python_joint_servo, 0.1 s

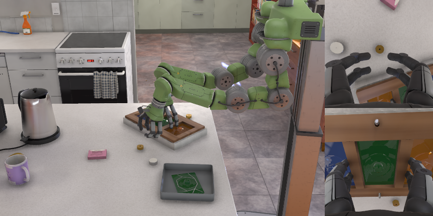R joints -27 23 38 48 127 139 12, 557 52 47, 1 2 -100, -80 61 0, 126, tips 18 -74 146, 18 73 146, -18 73 146, -18 -73 146. L joints 7 -15 87 36 34 -107 157, 596 262 81, 35 4 -94, 62 -76 19, 33, tips 19 25 131, 18 -25 131, -18 -25 131, -18 25 130. Torso joints 774. Base. Camera 229 1769 918, 17 -89 -42, -98 -19 -1
right.servo_j([-0.479, 0.407, 0.664, 0.841, 2.221, 2.427, 0.204])
right.gripper.move(0.126)
right.move_thumb(0.018, -0.074, 0.146)
right.move_index(0.018, 0.073, 0.146)
right.move_middle(-0.018, 0.073, 0.146)
right.move_ring(-0.018, -0.073, 0.146)
left.servo_j([0.124, -0.255, 1.516, 0.633, 0.593, -1.862, 2.747])
left.gripper.move(0.033)
left.move_thumb(0.019, 0.025, 0.131)
left.move_index(0.018, -0.025, 0.131)
left.move_middle(-0.018, -0.025, 0.131)
left.move_ring(-0.018, 0.025, 0.130)
torso.move(0.774)
base.move(0.000, 0.000, 0.000)

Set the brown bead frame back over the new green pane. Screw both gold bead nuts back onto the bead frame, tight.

right.servo_j([-0.478, 0.405, 0.664, 0.843, 2.223, 2.426, 0.204])
right.gripper.move(0.116)
right.move_thumb(0.018, -0.055, 0.151)
right.move_index(0.018, 0.036, 0.152)
right.move_middle(-0.018, 0.037, 0.152)
right.move_ring(-0.019, -0.029, 0.152)
left.gripper.move(0.048)
left.move_thumb(0.019, 0.037, 0.141)
left.move_index(0.018, -0.037, 0.141)
left.move_middle(-0.018, -0.037, 0.141)
left.move_ring(-0.018, 0.037, 0.140)
